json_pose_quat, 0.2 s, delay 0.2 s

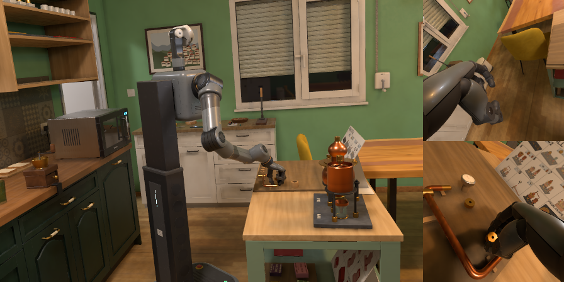R 370 -331 809, 3 8 -100, 93 -36 0, 17, tips 17 27 123, 25 62 124, 6 61 125, -13 40 60. L 521 351 1168, 0 0 -100, -100 9 0, 17, tips 17 -23 108, 26 -69 109, 6 -44 75, -13 -40 67. Base. Camera -1165 -1654 1464, 63 75 -20, 75 -65 -8
{"right": {"position": [0.370, -0.331, 0.809], "rotation": [0.023, -0.825, -0.564, -0.036], "gripper": 0.017, "thumb": [0.017, 0.027, 0.123], "index": [0.025, 0.062, 0.124], "middle": [0.006, 0.061, 0.125], "ring": [-0.013, 0.040, 0.060]}, "left": {"position": [0.521, 0.351, 1.168], "rotation": [0.000, 0.676, -0.737, -0.001], "gripper": 0.017, "thumb": [0.017, -0.023, 0.108], "index": [0.026, -0.069, 0.109], "middle": [0.006, -0.044, 0.075], "ring": [-0.013, -0.040, 0.067]}, "base": [0.000, 0.000, 0.000]}

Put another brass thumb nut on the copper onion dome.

{"right": {"position": [0.367, -0.337, 0.828], "rotation": [0.023, -0.830, -0.557, -0.036], "gripper": 0.002, "thumb": [0.018, 0.039, 0.120], "index": [0.025, 0.058, 0.123], "middle": [0.006, 0.056, 0.123], "ring": [-0.013, 0.041, 0.057]}, "left": {"rotation": [0.000, 0.675, -0.738, -0.001], "ring": [-0.013, -0.040, 0.066]}}
